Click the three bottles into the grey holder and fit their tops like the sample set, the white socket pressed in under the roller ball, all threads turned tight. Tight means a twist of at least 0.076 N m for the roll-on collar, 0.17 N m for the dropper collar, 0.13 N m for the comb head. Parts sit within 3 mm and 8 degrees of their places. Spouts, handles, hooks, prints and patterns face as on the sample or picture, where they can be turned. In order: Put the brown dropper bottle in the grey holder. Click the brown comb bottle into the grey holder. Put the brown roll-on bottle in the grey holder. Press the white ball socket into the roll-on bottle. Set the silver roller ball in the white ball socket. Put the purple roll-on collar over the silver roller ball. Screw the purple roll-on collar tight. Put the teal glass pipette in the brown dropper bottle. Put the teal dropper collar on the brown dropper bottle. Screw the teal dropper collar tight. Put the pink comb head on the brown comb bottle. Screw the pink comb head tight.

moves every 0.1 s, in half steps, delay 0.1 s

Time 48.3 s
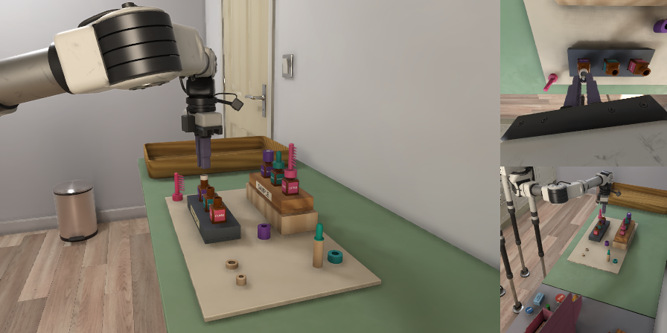C515 R472557466499600500554500416011e466493375

R502522499
R502524499
R500518500502500499514
hold
R500502500
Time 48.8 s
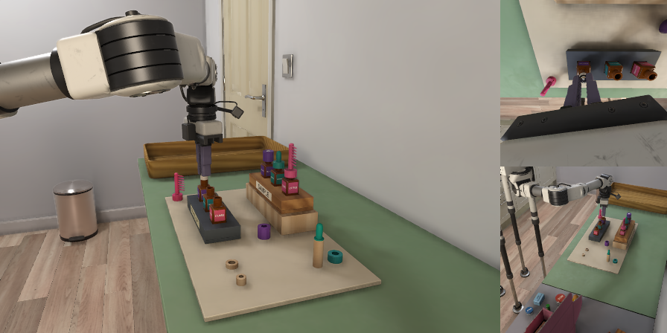C515 R472561466500600501554501416011e466495375

hold
hold
hold
hold
hold
R500490500
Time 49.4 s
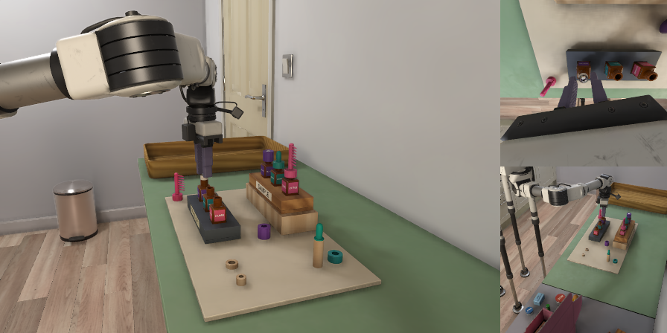C515 R472561466500600501554501416025e466495375

R501480497500500500514
R511472488500498500500
R523472474
R546484454500496500500
R562500435498492501500
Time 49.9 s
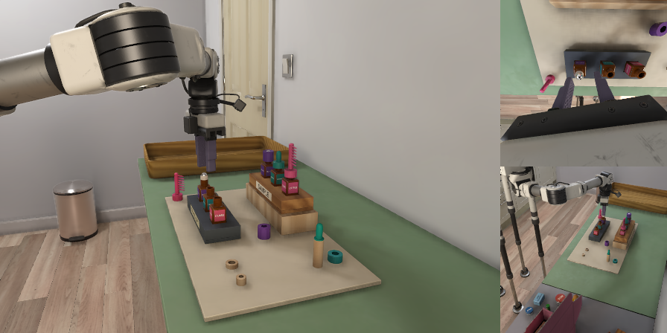C515 R474556463500600501554501416039e465493372

R570516425498492501500
R571526424500492500500
R571534427500492500500
R569540428500492500500
R567548432499492498500
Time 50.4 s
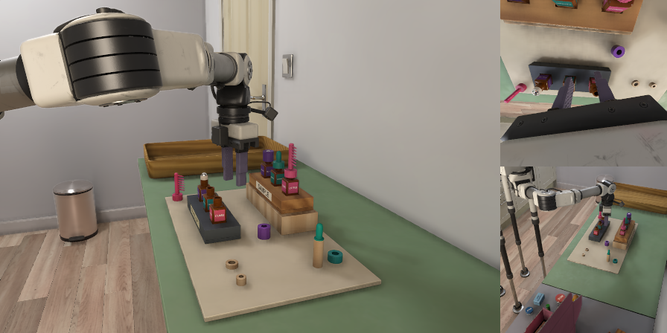C515 R493561444499600501560501420039e463497358

R559554437499494498500
R543552456499496498500
R526544475
R511526488500498500500
R502510496
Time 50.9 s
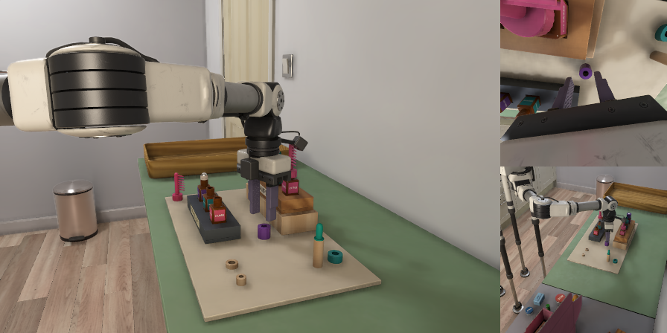C515 R506574430500600500564500423039e462505352

hold
hold
R499512503
R499524503
R498528501
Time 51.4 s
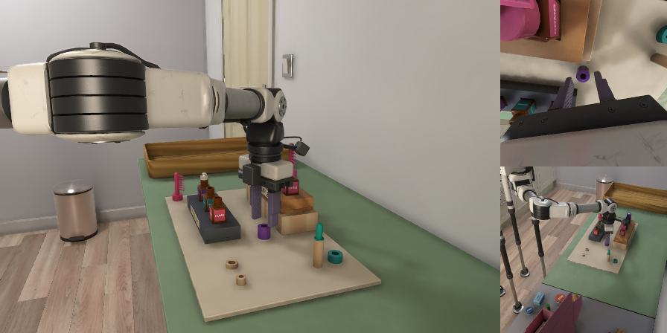C515 R506576430500600500565500424039e462506351

R500524500
R500520500
R500518500
hold
hold
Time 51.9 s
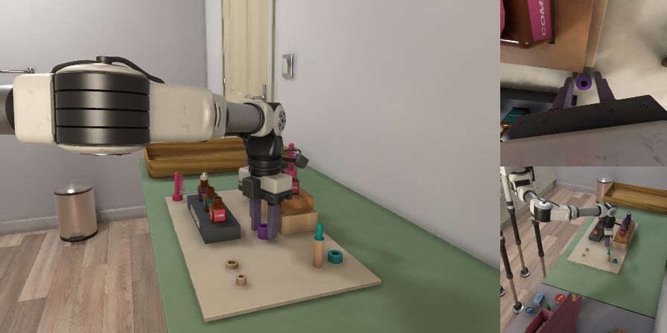C515 R506582430500600500565501424039e462509352

R500500500500500500484
hold
hold
hold
hold
hold
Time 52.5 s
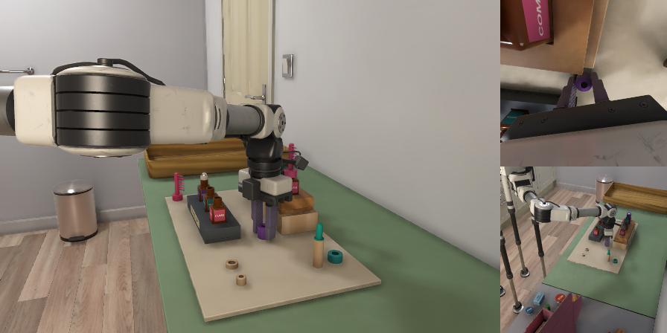C515 R506583430500600500565501424026e462510352

hold
hold
R493478507500498500496
R484456516500494500500
R470442530500486500500
R457438547500478500500
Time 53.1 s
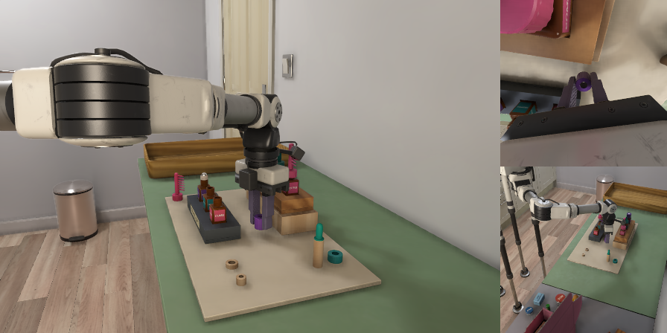C515 R504577432500600500567500426026e462507352

R448438555500476500500
R443442559500474500500
R442446560500474500500
R441450563500472500500
R439456564500472500500
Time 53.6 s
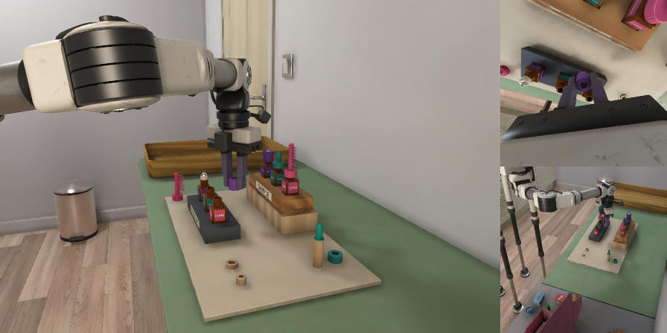C515 R489561447500600500583500444026e464499359

R438460565501472502500
R439470564501472502500
R443482559500472500500
R461502542500480500500
R478514525500490500500
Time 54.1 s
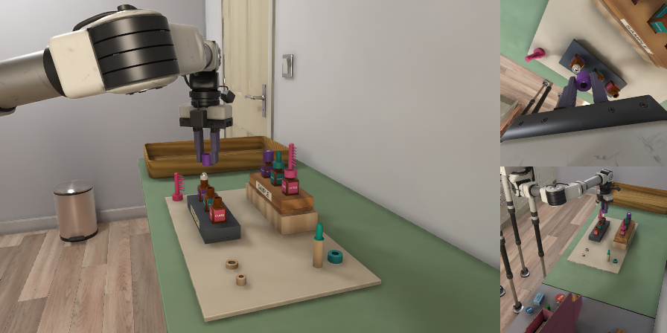C515 R473553464500600500595500467026e466494372

R492514510501496502500
hold
R500500500500500500500
hold
R499502498
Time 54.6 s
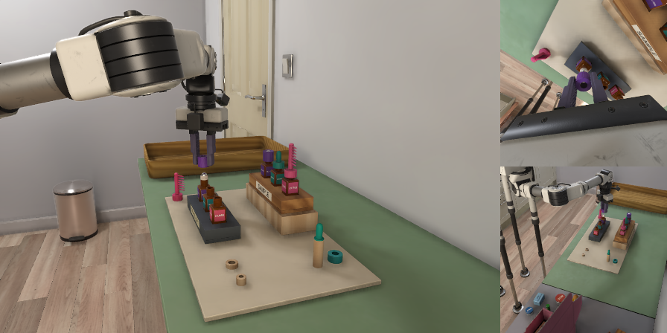C515 R472555466500600501595500470026e466495375

R499514498
R500526500
R500532500
R500534500
R500530500
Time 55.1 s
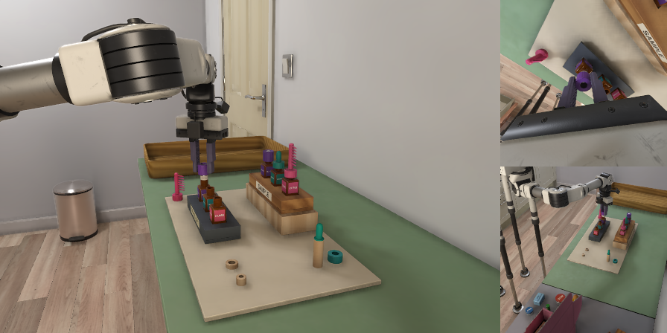C515 R471560466500600500595500470026e467498375

R500522500
hold
R500508500
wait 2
R500508500499536498500
R500508500500574500500
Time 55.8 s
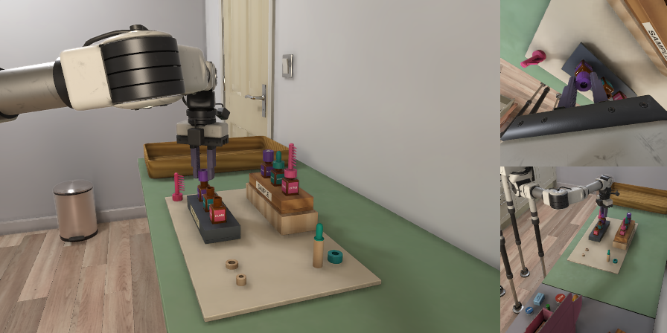C515 R471563466499600501595501470026e467500375

R500508500500598500500
R500508500499608498500
R500508500500612500500
R499506498500612500500
R499506498500612500500
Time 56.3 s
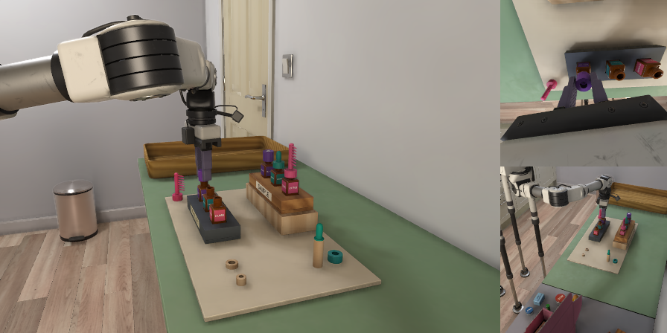C515 R472563466500600501539501408026e466496375

R499504498498612501500
R499504498498612501500
R499504498500614500500
R499502498500614500500
R499502498499612503500
